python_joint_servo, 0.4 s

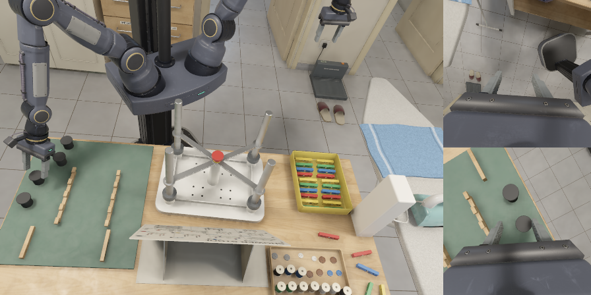R joints 83 24 10 114 4 -2 -24, 203 -623 88, 23 -36 -90, -85 -52 -1, 62. L joints 13 9 -23 77 -13 83 -63, 365 505 383, 0 0 -100, -46 -89 0, 65. Torso joints 581. Base. Camera 981 -544 1061, -44 43 -79, 57 81 13
right.servo_j([1.450, 0.424, 0.171, 1.991, 0.071, -0.031, -0.416])
right.gripper.move(0.062)
left.servo_j([0.231, 0.153, -0.396, 1.341, -0.224, 1.454, -1.097])
left.gripper.move(0.065)
torso.move(0.581)
base.move(0.000, 0.000, 0.000)

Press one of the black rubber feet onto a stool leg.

right.servo_j([1.563, 0.484, 0.258, 1.986, 0.019, -0.111, -0.433])
left.servo_j([0.231, 0.153, -0.396, 1.342, -0.225, 1.453, -1.096])
